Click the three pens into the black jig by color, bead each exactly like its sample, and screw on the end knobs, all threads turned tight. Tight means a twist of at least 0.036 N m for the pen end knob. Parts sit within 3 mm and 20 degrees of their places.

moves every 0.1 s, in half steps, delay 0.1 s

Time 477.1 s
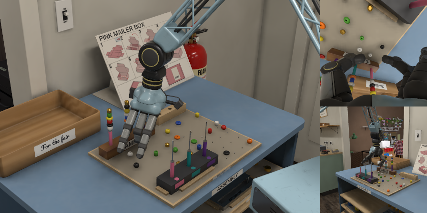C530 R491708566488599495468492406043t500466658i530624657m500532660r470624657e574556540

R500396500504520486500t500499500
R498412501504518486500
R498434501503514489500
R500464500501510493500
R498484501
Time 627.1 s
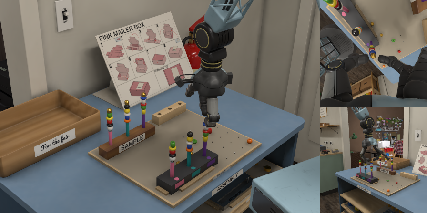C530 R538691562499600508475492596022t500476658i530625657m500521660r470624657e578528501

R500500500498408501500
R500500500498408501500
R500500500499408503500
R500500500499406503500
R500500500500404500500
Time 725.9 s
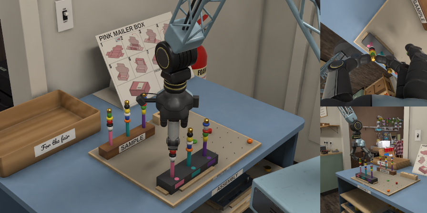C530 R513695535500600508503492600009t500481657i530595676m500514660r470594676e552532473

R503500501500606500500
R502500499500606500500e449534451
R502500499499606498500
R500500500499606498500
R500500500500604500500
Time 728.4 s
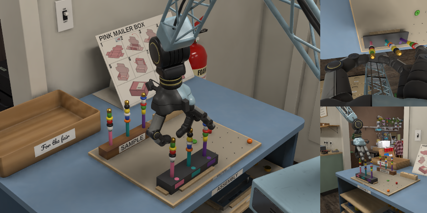C530 R513692535506600506571492570022t500476657i530618662m500521660r470618662e543537461

R501498502501398502500i500503497r500504497
R500498500501400502500i500503497r500502498e543476540
R500500500500400500500
R498500501500402500500
R501500502500404500500i500505496r500503497
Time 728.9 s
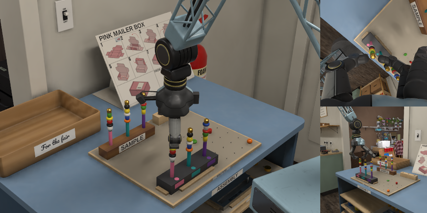C530 R513692535499600509487491599022t500476658i530621660m500522660r470622659e554531472

R501498502498406501500
R500498500498406501500
R498498501498408501500i500501499
R500498500500408500500
R500500500500408500500
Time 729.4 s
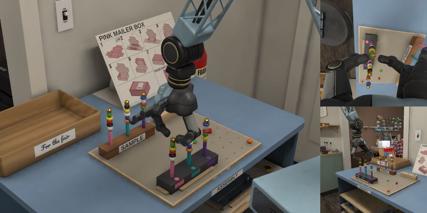C530 R512692535493600505417492555022t500476658i530625657m500522660r470623659e565528485

R500500500500406500500
R500500500498406501500e527504544
R502500499498406501500
R500500500498404501500
R500500500500402500500
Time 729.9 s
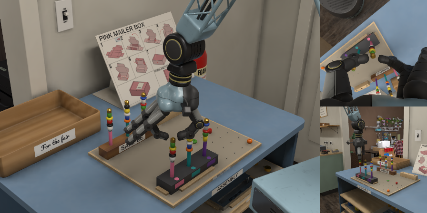C530 R512692535492600498404491474022t500476658i530625657m500522660r470623659e572528496

R500500500500402500500
R500500500500400500500
R500500500497396499500
R502500499497394499500
R502500499500394500500e513512534
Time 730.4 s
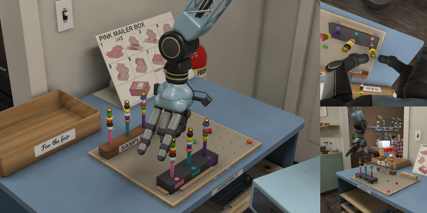C530 R512692535497600492462491408022t500476658i530625657m500522660r470623659e578531508

R502502499500396500500
R500508500500396500500
R501514502498404501500
R502516499498420501500
R502512499500446500500
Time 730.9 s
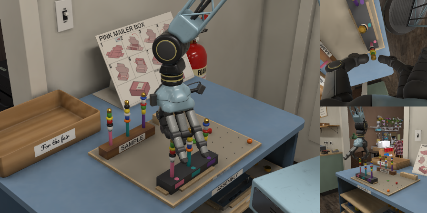C530 R513693535504600492544491410022t500476658i530625657m500522660r470623659e581535518

R500506500500474500500
R500500500500494500500
hold
hold
hold
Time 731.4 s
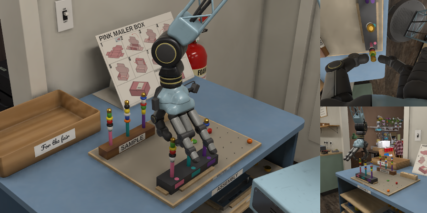C530 R513694535506600493564491424022t500476658i530625657m500522660r470623659e581537521

Rt500502500m500498500r500502498
R500500500t500505500m500495500
R499502498t500505500
Rt500505500m500495500
Rt500504500m500495500
Rt500499500m500498500
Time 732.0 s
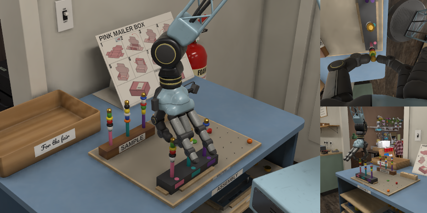C530 R513695535506600493564491424012t500481658i530625657m500516660r470622659e581537521

Rt500500499i500498502m500496498r500502498
Rt500503497i500494505m500493496r500498501
R500500500500504500500t500506496i500493506m500490494r500494505
R500498500500526500500i500493506m500491495r500492506e494494485
R500498500500554500500t500507497i500492506m500490495r500494505
R500498500502582499500i500492506r500496503
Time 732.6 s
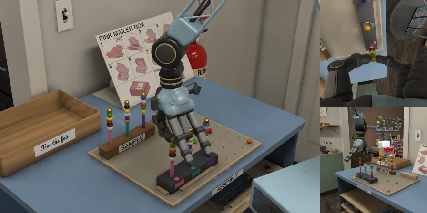C530 R513695535505600492554491416010t500481657i530618663m500514659r470612667e580536520

R500498500502598499500i500492506r500498501
R498498501500606500500i500492505r500498501
R498498501500608500500
R501500502500610500500i500497502r500496502
R500498500500610500500i500495503r500495503
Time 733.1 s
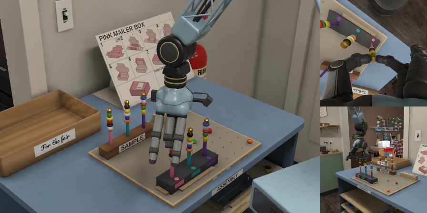C530 R512695535497600492468491406009t500482657i530606671m500514659r470608670e577533512

R500498500500606500500
R500500500502604499500i500497501r500495503e471488450
R501500502502602499500i500498501
R498500501500600500500i500498501
R501500502500598500500i500496502
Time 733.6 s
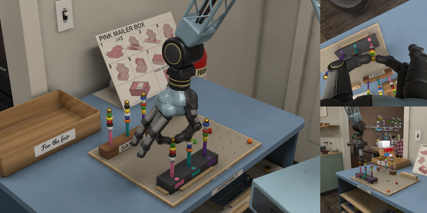C530 R512695535492600497404492472009t500482658i530602673m500514659r470601674e571530500

R501500502500598500500
R500500500502598499500
R501500502502598499500
R501500502500600500500i500498501e457504440
R501500502500600500500
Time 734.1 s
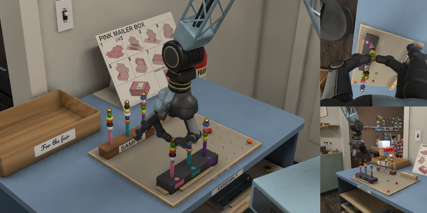C530 R512695535493600505418491556009t500482657i530598675m500514659r470601674e564529488

R500500500500596500500
R501500502502584499500
R501500502502566499500
R500500500500536500500
R500500500500512500500
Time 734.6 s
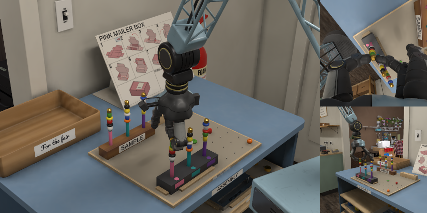C530 R513695535498600508477491597009t500482657i530597676m500514659r470601674e554531475

hold
hold
Rt500504498m500494497
R498498501t500501499m500498499
Rt500499500m500501500
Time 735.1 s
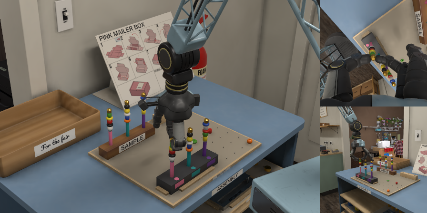C530 R513695535498600508479491597009t500482657i530597676m500514659r470601674e553532474

R499492498
R501466497t500499500m500501500
R504436495497498499500
R510408490495500498500t500497500i500504498m500504500r500503498
R515392487492500498500t500493500i500515491m500508500r500513492
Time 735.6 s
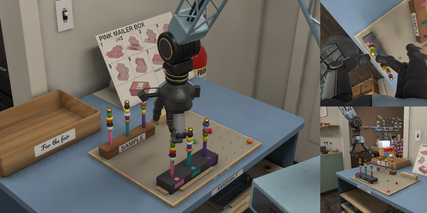C530 R513686535498600508479492597012t500480658i530597676m500515660r470601674e558528472

R516386484492500498500t500490500i500520487m500511500r500514491
R519390485491498496500t500488501i500520487m500512500r500514490
R517412486491498496500t500488501i500514489m500512500r500510492
R513440490t500488506i500509493m500512505r500510492
R508470493496500498500t500488510i500505496m500512509r500508494
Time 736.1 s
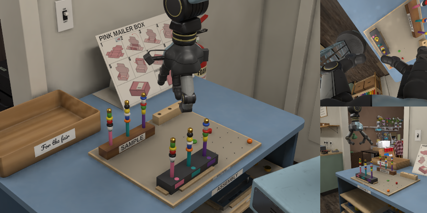C530 R517661531499600502479498598037t500468658i530619662m500529660r470617664e580518466

Rt500492507i500503497
Rt500496504i500501499
Rr500501499
Rr500502498
Ri500504496
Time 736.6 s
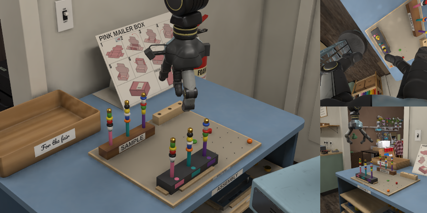C530 R518657530500600500479500598060t500457667i530622660m500541669r470623659e583517465

hold
Rr500503497
Ri500503497
hold
hold
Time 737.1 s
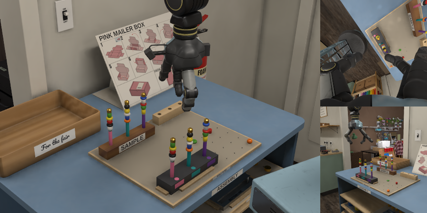C530 R518657530500600500479500598060t500457667i530621660m500541669r470623659e583517465

Ri500503497
hold
hold
Ri500503497
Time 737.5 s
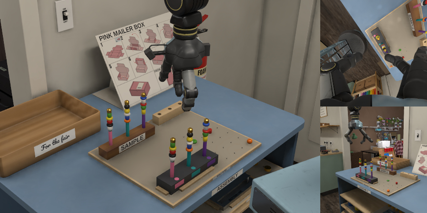C530 R518657530500600500479500598060t500458667i530620661m500541669r470623659e583517465

hold
Ri500503497
Ri500503497
Ri500506494
done
